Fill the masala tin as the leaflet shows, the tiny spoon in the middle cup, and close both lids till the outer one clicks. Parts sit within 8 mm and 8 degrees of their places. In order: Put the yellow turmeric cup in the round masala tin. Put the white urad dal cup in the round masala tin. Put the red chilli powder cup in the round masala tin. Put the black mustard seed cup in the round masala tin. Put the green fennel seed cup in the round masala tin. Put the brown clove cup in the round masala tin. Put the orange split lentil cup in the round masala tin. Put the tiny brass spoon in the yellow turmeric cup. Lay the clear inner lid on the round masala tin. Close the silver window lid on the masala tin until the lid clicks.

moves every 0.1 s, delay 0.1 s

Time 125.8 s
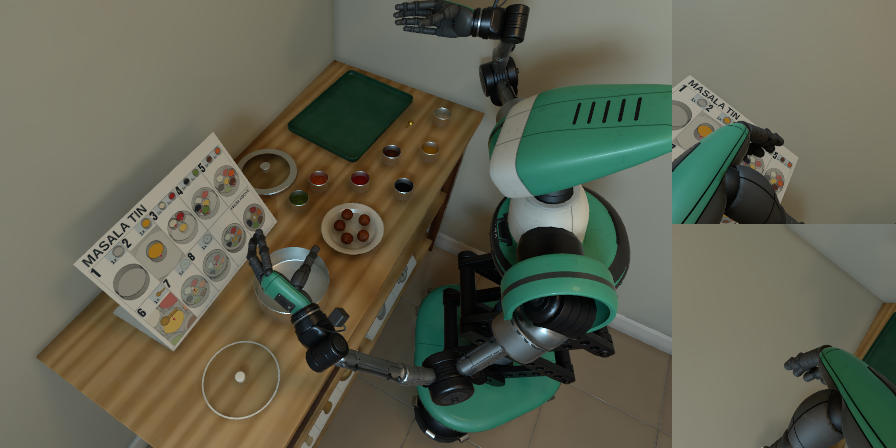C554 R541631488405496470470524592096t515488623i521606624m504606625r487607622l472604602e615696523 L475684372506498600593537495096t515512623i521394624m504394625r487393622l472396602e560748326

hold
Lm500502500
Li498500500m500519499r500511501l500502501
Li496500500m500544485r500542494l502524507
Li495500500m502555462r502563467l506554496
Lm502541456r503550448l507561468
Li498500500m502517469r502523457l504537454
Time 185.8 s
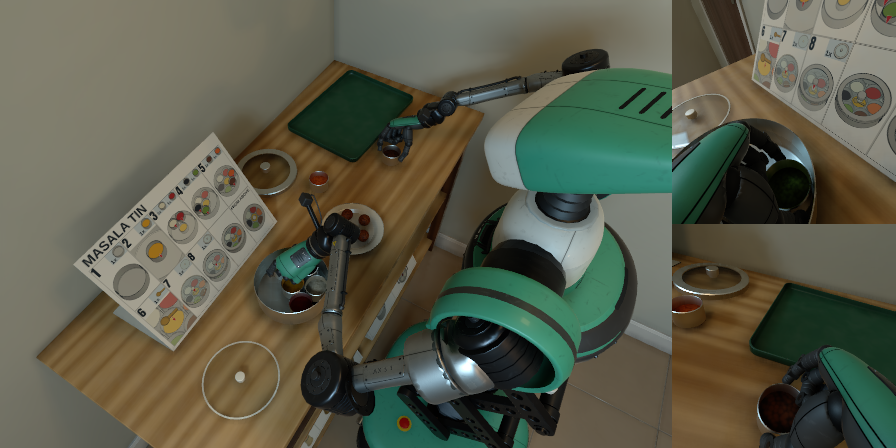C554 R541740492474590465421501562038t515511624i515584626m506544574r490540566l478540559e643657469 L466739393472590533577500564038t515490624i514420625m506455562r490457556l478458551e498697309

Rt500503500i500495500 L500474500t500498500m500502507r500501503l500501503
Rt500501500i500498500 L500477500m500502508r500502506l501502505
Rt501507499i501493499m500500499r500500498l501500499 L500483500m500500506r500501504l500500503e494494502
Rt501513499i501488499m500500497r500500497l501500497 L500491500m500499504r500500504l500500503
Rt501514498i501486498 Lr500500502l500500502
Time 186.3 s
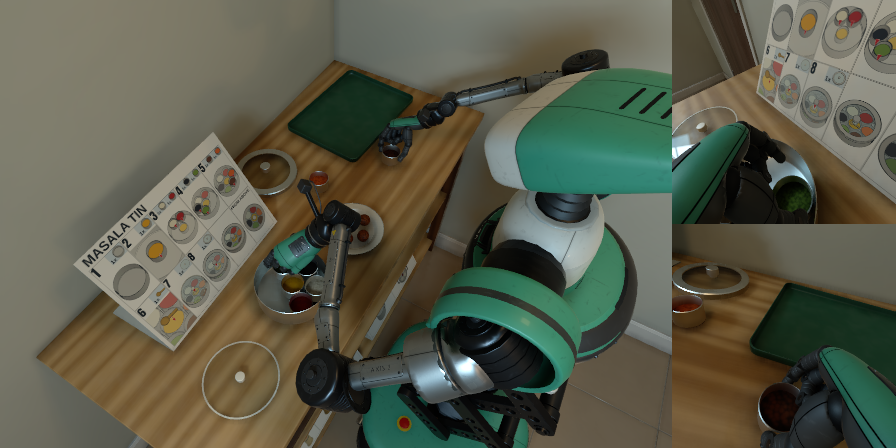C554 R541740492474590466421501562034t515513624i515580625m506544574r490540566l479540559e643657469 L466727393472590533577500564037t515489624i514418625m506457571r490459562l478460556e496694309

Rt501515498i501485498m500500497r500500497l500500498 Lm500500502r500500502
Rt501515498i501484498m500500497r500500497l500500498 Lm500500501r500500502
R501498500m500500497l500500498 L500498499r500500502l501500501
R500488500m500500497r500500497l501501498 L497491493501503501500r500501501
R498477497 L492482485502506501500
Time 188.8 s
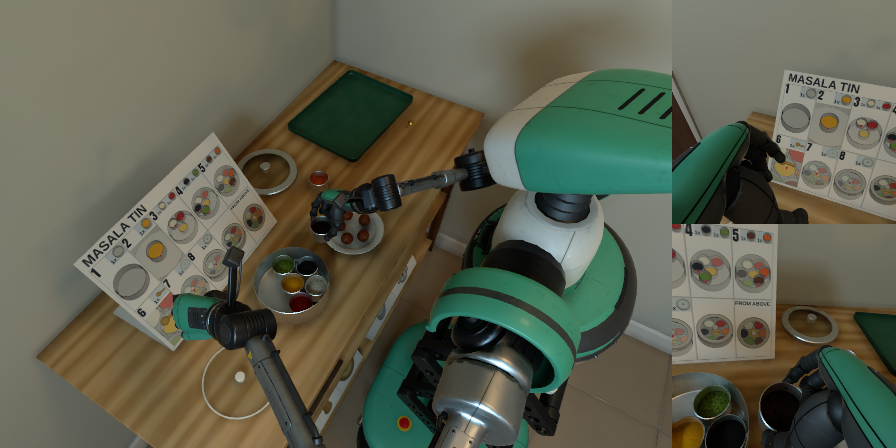C554 R488717405462590478451500587033t515514624i515579625m506545563r490543556l478542551e584707439 L439686345496579561600500507037t515489624i514418625m506456574r490460566l479461560e514643247

R469504456500517500500e456492449 L500500500
R470505458500517501500e458483457
R476504467500514501500e465478469
R484503478500510500500e475481479
R492501489500505500500e487489489
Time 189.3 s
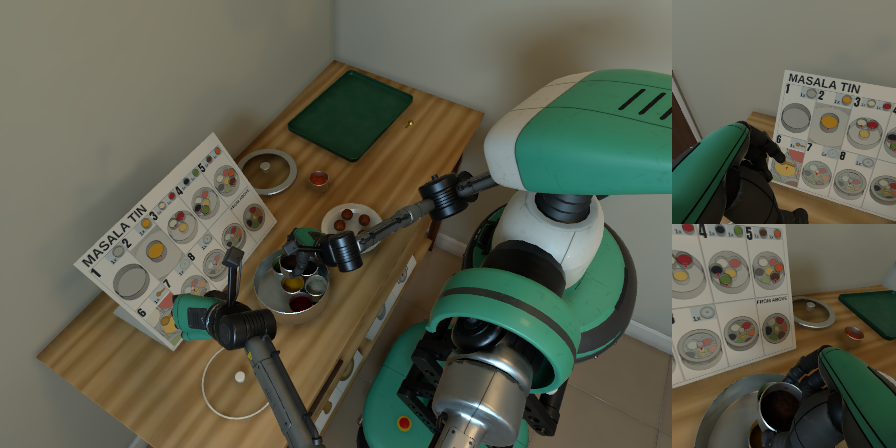C554 R472720384457590491480500598033t515514624i515579625m506545563r490543556l478542551e560701416 L439686345496579561600500507037t515489624i514418625m506456574r490460566l479461560e514643247

hold
hold
hold
R491505501e495494501
R481511502e489487501
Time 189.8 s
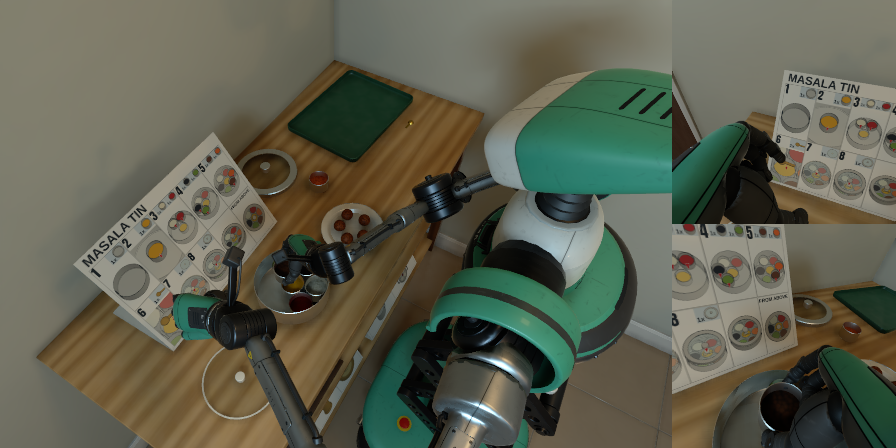C554 R470720381456590493484500599033t515514624i515579625m506545563r490543556l478542551e557698413 L439686346496579561600500507037t515489624i514418625m506456574r490460566l479461560e514643247

R475514503e485482500
R475515503e485480499
R482515502e489484500
R492516501e493490501
R498519500e497495502
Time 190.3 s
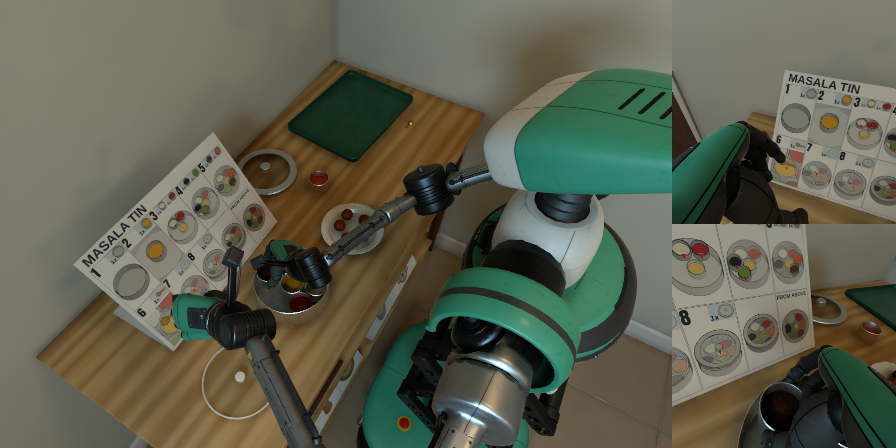C554 R459727382457590494484499599033t515514624i515579625m506545563r490543556l478542551e551689412 L439686345496579561600500507037t515489624i514418625m506456574r490460566l479461560e514643247

R500521501e498496502
R500522501e498497501
R500521500e498497500
R501513499e498498499
hold
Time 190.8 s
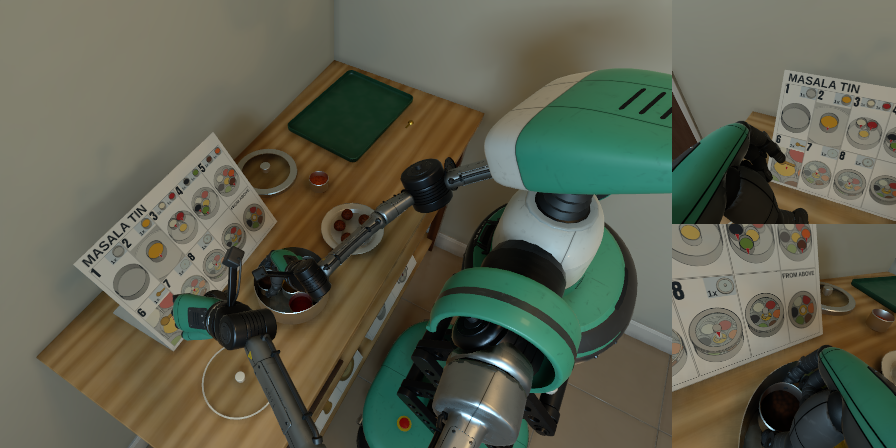C554 R458739382456590493484500599033t515514624i515579625m506545563r490543556l478542551e549687413 L439686346496579561600500507037t515489624i514418625m506456574r490460566l479461560e514643247

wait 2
Rt500511499i501489499
Rt500504500i500496500
Rt500499500i500501500
Rt500499500i500501500
Rt500498500i500501500
Rt500498500i500501500
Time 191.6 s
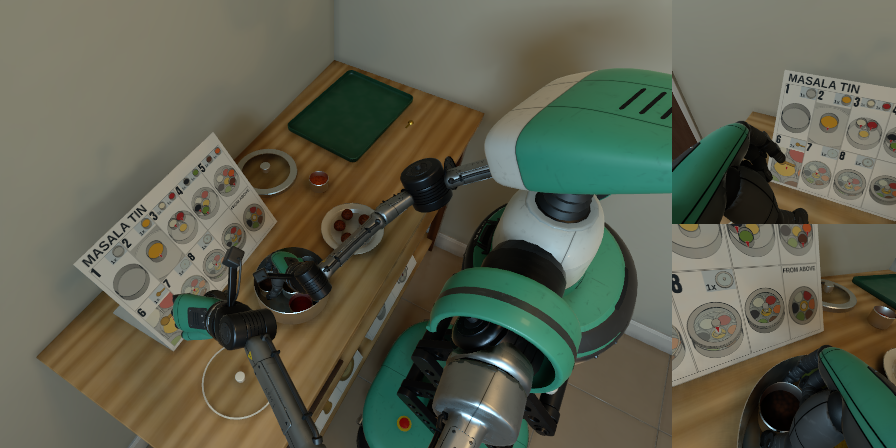C554 R458740382456590493484500599035t515513624i515581626m506545563r490543556l478542551e549687413 L439686345496579561600500507037t515489624i514418625m506456574r490460566l479461560e514643247

R500498500i500501500
R500489500i500501500
R500477501t500497500i500503500e494489508
R500464501t500494500i500506500m500499505r500498504l500498504e489476513
R501457504500500499500m500498507r500499503l500499503e489473516
R505463519500498497500m500498508r500498507l501498506e495474528
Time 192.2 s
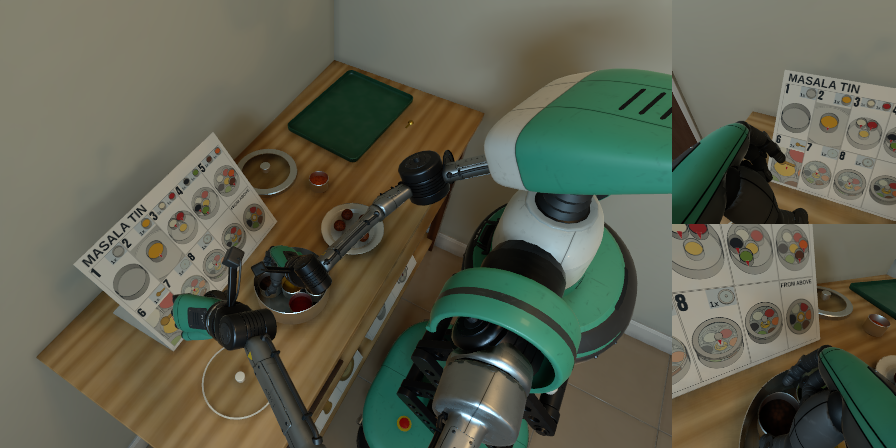C554 R458731382456590493484500599041t515509624i515585626m506544564r490543557l478541552e547682416 L439686345496579562600500507037t515489624i514418625m506456574r490460566l479461560e514643247

R511477535501497496500m500500506r500499504e504482540
R515489546501497496500m500501504r500500504l500500503e513491545
R516497550500497496500r500500502l500500502e519498545
R515499551500497497500r500500502l500500502e523498543
R516501550501497497500m500500501e525497540
